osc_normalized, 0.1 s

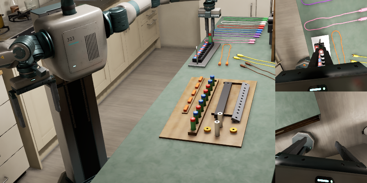R 456 -392 268, 0 0 -100, 0 -100 0, 128. L 74 900 88, 0 0 -100, 89 45 0, 20. Base. Camera 1668 -799 960, -73 50 -47, 61 78 -11

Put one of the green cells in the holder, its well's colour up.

[0.000, 0.000, 0.000, 0.000, 0.000, 0.000, -1.00, 0.000, 0.000, -0.022, 0.000, 0.000, 0.000, 1.00, 0.000, 0.000, 0.000]
